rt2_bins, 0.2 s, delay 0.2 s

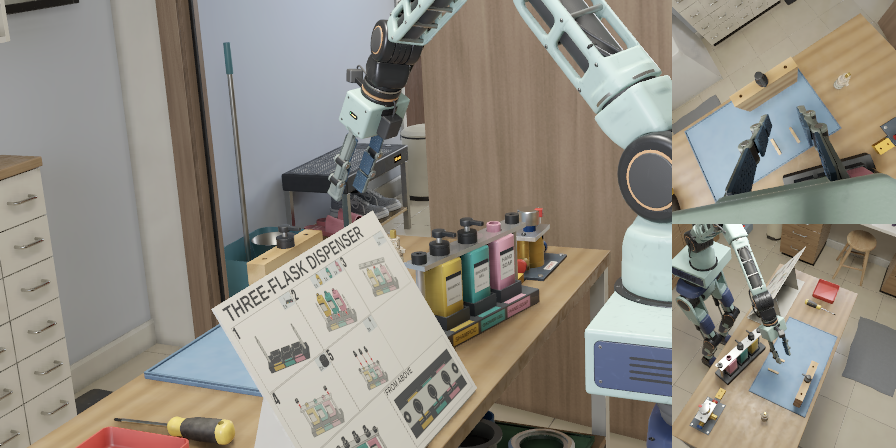R 644 -330 237, 45 -17 -88, -32 -95 2, 47. Base. Camera -229 1320 694, 46 -84 -27, -88 -46 -8

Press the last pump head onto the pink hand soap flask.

0 161 128 114 128 127 134 168 128 128 128
